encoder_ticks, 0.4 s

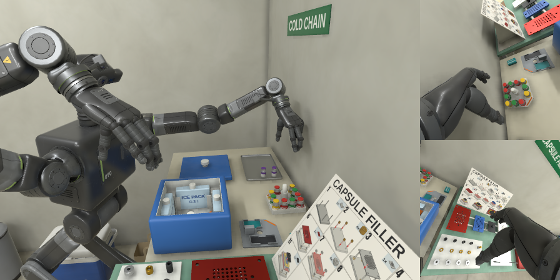R joints 12 129 32 108 121 -76 35, 378 -302 428, 0 0 -100, 100 0 0, 96, tips 15 -12 123, 21 106 124, 4 106 125, -13 107 122, -28 104 102. L joints 93 20 -26 34 61 -94 -48, 677 263 239, 0 0 -100, -60 80 0, 96, tips 15 11 123, 21 -104 125, 5 -98 126, -10 -40 66, -22 -39 59. Torso joints 229. Base. Camera 661 -688 628, -27 89 -36, 96 27 -6
2189,3520,2410,3271,3420,1183,2443,96,15,-12,123,21,106,124,4,106,125,-13,107,122,-28,104,102,3111,2280,1750,2436,2745,974,1506,96,15,11,123,21,-104,125,5,-98,126,-10,-40,66,-22,-39,59,229,0,0,2048

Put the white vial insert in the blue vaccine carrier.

2189,3521,2411,3271,3421,1183,2443,96,15,-12,123,21,106,124,4,106,125,-13,107,122,-28,104,102,3071,2296,1752,2519,2729,986,1596,96,15,12,123,24,-106,124,6,-106,126,-10,-40,66,-21,-39,59,229,0,0,2048
